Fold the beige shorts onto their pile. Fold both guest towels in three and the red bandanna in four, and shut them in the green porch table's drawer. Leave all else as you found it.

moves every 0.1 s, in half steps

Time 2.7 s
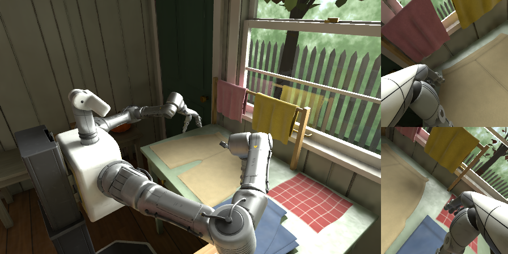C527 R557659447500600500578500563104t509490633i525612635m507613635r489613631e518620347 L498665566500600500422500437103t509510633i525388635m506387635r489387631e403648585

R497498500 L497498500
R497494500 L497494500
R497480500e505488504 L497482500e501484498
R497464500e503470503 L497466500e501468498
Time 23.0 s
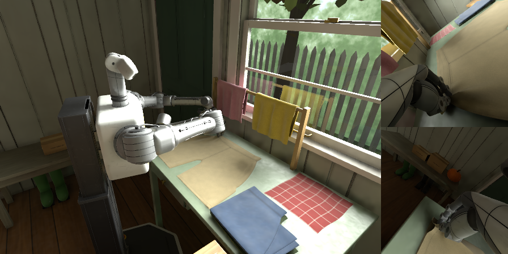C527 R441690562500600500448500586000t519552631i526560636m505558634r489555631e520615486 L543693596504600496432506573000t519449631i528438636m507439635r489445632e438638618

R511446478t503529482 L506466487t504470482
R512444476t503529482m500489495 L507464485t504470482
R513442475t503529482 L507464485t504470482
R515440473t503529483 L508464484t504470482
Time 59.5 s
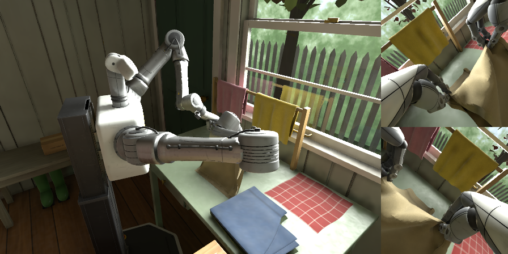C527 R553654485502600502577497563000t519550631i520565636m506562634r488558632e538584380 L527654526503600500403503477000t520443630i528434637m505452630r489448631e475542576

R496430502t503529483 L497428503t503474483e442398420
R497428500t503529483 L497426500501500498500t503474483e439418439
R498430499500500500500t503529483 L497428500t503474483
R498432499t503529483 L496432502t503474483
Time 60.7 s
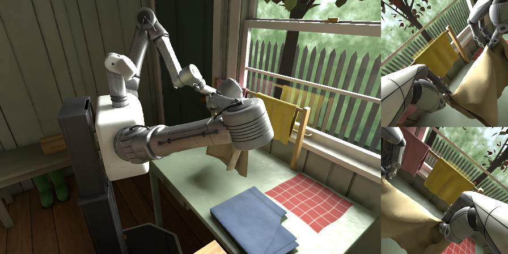C527 R553621484503600503577495563000t519550631i520565636m506562634r488558632e528563377 L526620526505600501403505477000t520443630i528434637m505452630r489448631e444515564

Rt503529483 Lt503474483
Rt503529483 L497498500t503474483
Rt503529483 Lt503474483
Rt503529483 Lt503474483
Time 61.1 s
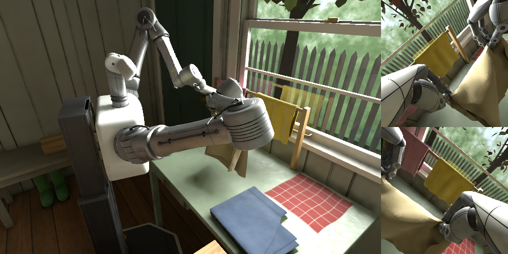C527 R553621484503600503577495563000t519550631i520565636m506561634r488558632e528562377 L526620526505600501403505477000t520443630i528434637m505452630r489448631e444515564

Rt503529483 Lt503474483
R496496502t503529483 L496498502t503474483
Rt503529483 Lt503474483
Rt503529483 Lt503474483
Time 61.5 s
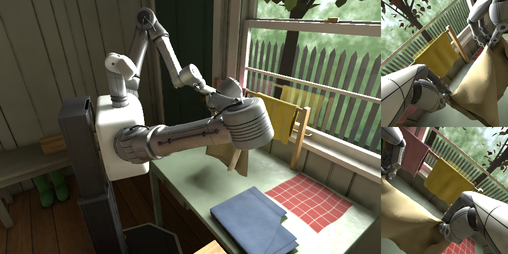C527 R553620484503600503577495563000t519550631i520565636m506561634r488558632e528562377 L526620526505600501403505477000t520443630i528434637m505452630r489448631e444515565

Rt503529483 Lt503474483
R497498500t503529483 Lt503474483
Rt503529483 Lt503474483
Rt503529483 Lt503474483
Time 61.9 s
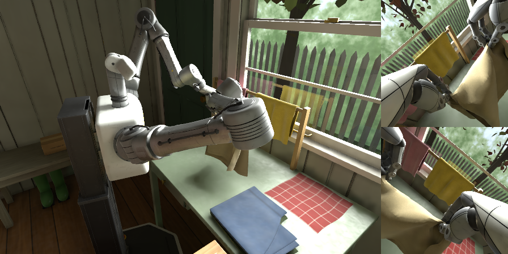C527 R553620484503600503577495563000t519550631i520565636m506561634r488558632e528562377 L526620526505600501403505477000t520443630i528434637m505452630r489448631e444515565

Rt503529483 Lt503474483
Rt503529483 Lt503474483
Rt503529483 Lt503474483
Rt503529483 Lt503474483
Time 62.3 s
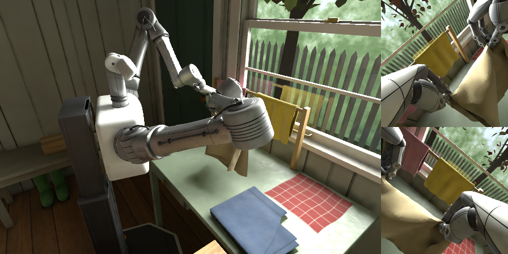C527 R553620484503600503577495563000t519550631i520565636m506561634r488558632e528562377 L526620526505600501403505477000t520443630i528434637m505452630r489448631e444515565

Rt503529483 Lt503474483
Rt503529483 Lt503474483
Rt503529483 Lt503474483
Rt503529483 Lt503474483
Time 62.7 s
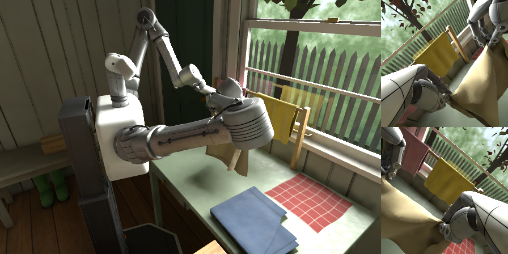C527 R553620484503600503577495563000t519550631i520565636m506561634r488558632e528562377 L526620526505600501403505477000t520443630i528434637m505452630r489448631e444515565

Rt503529483 Lt503474483
Rt503529483 Lt503474483
Rt503529483 Lt503474483
Rt503529483 Lt503474483
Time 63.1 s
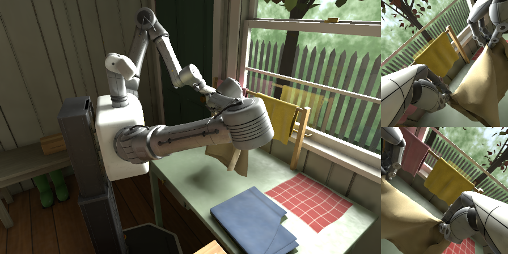C527 R553620484503600503577495563000t519550631i520565636m506561634r488558632e528562377 L526620526505600501403505477000t520443630i528434637m505452630r489448631e444515565

Rt503529483 Lt503474483
Rt503529483 Lt503474483
Rt503529483 Lt503474483
Rt503529483 Lt503474483
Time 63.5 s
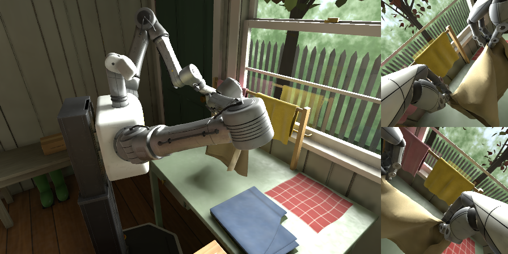C527 R553620484503600503577495563000t519550631i520565636m506561634r488558632e528562377 L526620526505600501403505477000t520443630i528434637m505452630r489448631e444515565

Rt503529483 Lt503474483
Rt503529483 Lt503474483
Rt503529483 Lt503474483
Rt503529483 Lt503474483
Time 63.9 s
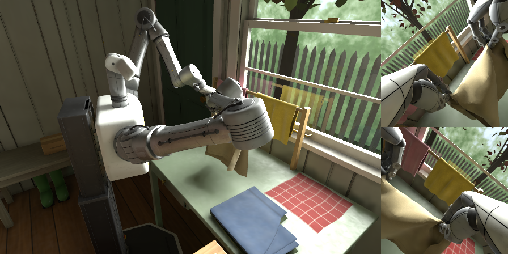C527 R553620484503600503577495563000t519550631i520565636m506561634r488558632e528562377 L526620526505600501403505477000t520443630i528434637m505452630r489448631e444515565

Rt503529483 Lt503474483
Rt503529483 Lt503474483
Rt503529483 Lt503474483
Rt503529483 Lt503474483
Rt503529483 Lt503474483
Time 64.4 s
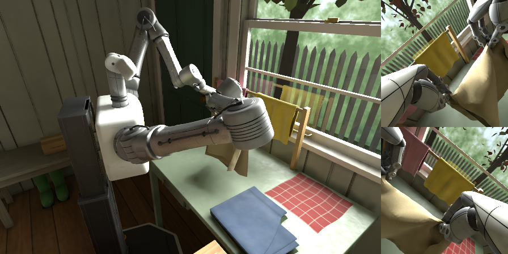C527 R553620484503600503577495563000t519550631i520565636m506561634r488558632e528562377 L526620526505600501403505477000t520443630i528434637m505452630r489448631e444515565

Rt503529483 Lt503474483
Rt503529483 Lt503474483
Rt503529483 Lt503474483
Rt503529483 Lt503474483
Rt503529483 Lt503474483
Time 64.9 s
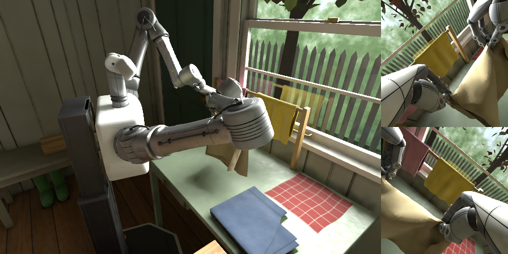C527 R553620484503600503577495563000t519550631i520565636m506561634r488558632e528562377 L526620526505600501403505477000t520443630i528434637m505452630r489448631e444515565

Rt503529483 Lt503474483
Rt503529483 Lt503474483
Rt503529483 Lt503474483
Rt503529483 Lt503474483
Rt503529483 Lt503474483
Rt503529483 Lt503474483
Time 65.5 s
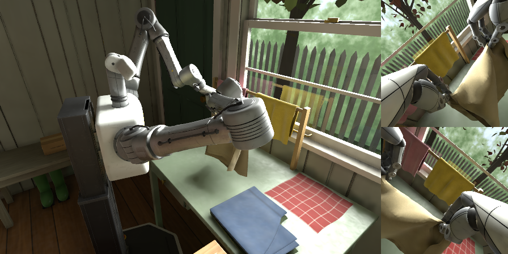C527 R553620484503600503577495563000t519550631i520565636m506561634r488558632e528562377 L526620526505600501403505477000t520443630i528434637m505452630r489448631e444515565

Rt503529483 Lt503474483 B499496498
Rt503529483 Lt503474483 B495485495
R498498496501500498500t503529483 Lt503474483 B491470491
R497496487501500498500t503529483 Lt503474483 B487458486
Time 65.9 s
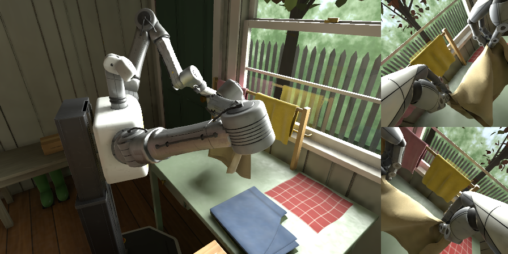C527 R553621478504600502578496562000t519550631i520565636m506561634r488558632e527562368 L527621520505600500402505479000t520443630i528434637m505452630r489448631e445515557

Rt503529483 Lt503474483 B484450483
R498498490t503529483 Lt503474483 B482446482
Rt503529483 Lt503474483 B482446483
Rt503529483 Lt503474483 B485453484
